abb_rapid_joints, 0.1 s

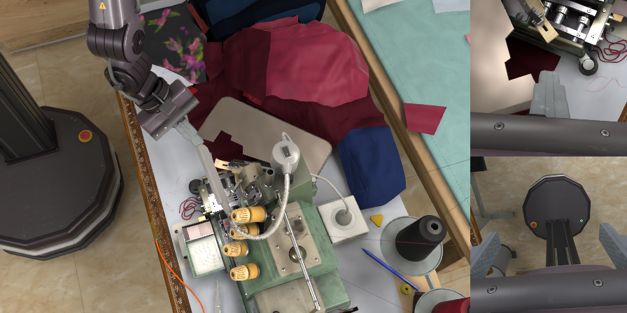R joints 161 10 -107 110 -55 64 -160, 304 37 422, 0 0 -100, 0 -100 0, 110. L joints -14 128 -29 128 -28 -28 141, 380 505 125, 40 41 -82, 34 -89 -29, 0. Torso joints 697. Camera 836 443 1006, -41 13 -90, 31 95 0
T_ROB_R: MoveAbsJ [161.1,10.5,-106.9,110.0,-55.0,63.9,-159.9], vmax, fine, tool0;
T_ROB_R: g_MoveTo 110.0;
T_ROB_L: MoveAbsJ [-14.1,128.4,-29.4,127.8,-27.9,-27.9,140.9], vmax, fine, tool0;
T_ROB_L: g_MoveTo 0.0;
Set_torso [696.5];

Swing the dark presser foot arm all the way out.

T_ROB_R: MoveAbsJ [161.1,10.1,-107.0,109.6,-55.0,64.1,-160.0], vmax, fine, tool0;
T_ROB_L: MoveAbsJ [-8.7,129.5,-35.4,122.1,-20.4,-12.7,132.3], vmax, fine, tool0;
T_ROB_L: g_MoveTo 1.2;
